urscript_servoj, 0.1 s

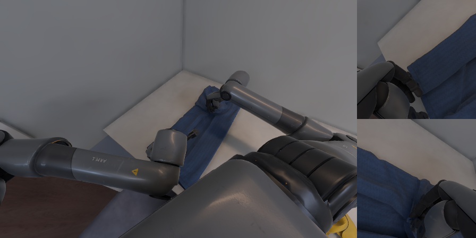R joints -27 63 18 127 60 -72 14, 406 -439 849, -22 -2 -98, 97 9 -22, 0, tips 17 45 120, 24 57 125, 6 57 124, -13 51 121. L joints 82 23 -86 137 63 -103 146, 282 -87 883, -24 -7 -97, -92 -28 25, 26, tips 17 -25 124, 25 -68 125, 6 -68 124, -15 -69 121. Torso joints 602. Base. Head -31 52. Camera 114 -40 1350, 53 -32 -78, -52 -85 0
servoj([-0.4730, 1.1071, 0.3089, 2.2237, 1.0542, -1.2524, 0.2414]) # right
rq_move(255) # right
set_thumb([0.017, 0.045, 0.120]) # right
set_index([0.024, 0.057, 0.125]) # right
set_middle([0.006, 0.057, 0.124]) # right
set_ring([-0.013, 0.051, 0.121]) # right
servoj([1.4227, 0.4088, -1.5079, 2.3922, 1.0982, -1.8063, 2.5492]) # left
rq_move(185) # left
set_thumb([0.017, -0.025, 0.124]) # left
set_index([0.025, -0.068, 0.125]) # left
set_middle([0.006, -0.068, 0.124]) # left
set_ring([-0.015, -0.069, 0.121]) # left
set_torso([0.602])
set_base([0.000, 0.000, 0.0000])
set_head([-0.5481, 0.9005])

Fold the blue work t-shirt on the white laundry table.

servoj([-0.4614, 1.1312, 0.2882, 2.2004, 1.1119, -1.2576, 0.1414]) # right
set_thumb([0.022, 0.071, 0.106]) # right
set_index([0.022, 0.036, 0.115]) # right
set_middle([0.006, 0.045, 0.118]) # right
rq_move(184) # left
